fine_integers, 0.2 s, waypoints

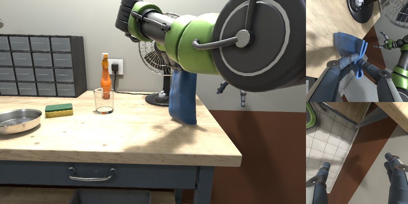R 492 -504 921, 19 -11 -98, 95 -22 21, 126, tips 0 -75 146, 12 74 147, -12 74 147. L 477 -67 1110, -1 -64 -77, -1 -77 64, 0, tips 0 8 145, 12 -4 147, -12 -5 147. Camera 83 448 1180, 68 -67 -29, -69 -72 2
49155,-50356,92091,22963,18200,1180,12610,0,-7484,14559,1151,7364,14674,-1152,7364,14674,47661,-6682,111031,24431,-206,-43,0,0,824,14543,1151,-386,14678,-1152,-503,14656

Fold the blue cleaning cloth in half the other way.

49149,-50350,92092,22961,18198,1179,12610,0,-7483,14560,1152,7360,14675,-1151,7360,14675,47746,-2281,107795,24433,-196,-44,0,0,-2455,12361,1152,2292,13076,-1151,2013,13202
